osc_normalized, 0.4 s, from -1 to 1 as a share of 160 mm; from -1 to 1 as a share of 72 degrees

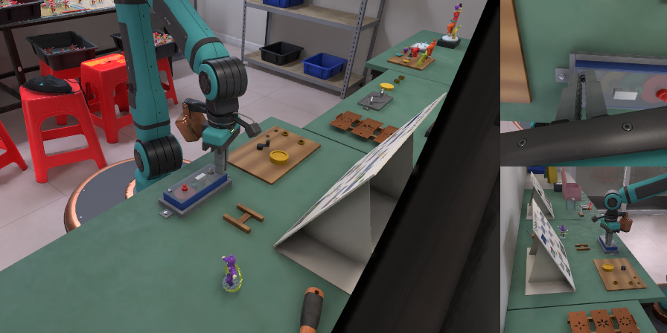R 391 -236 55, 0 0 -100, -3 -100 0, 7. Camera 668 -917 570, -24 79 -57, 94 33 6

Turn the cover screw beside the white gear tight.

[0.006, -0.003, 0.000, -0.001, -0.002, -0.093, 1.00]
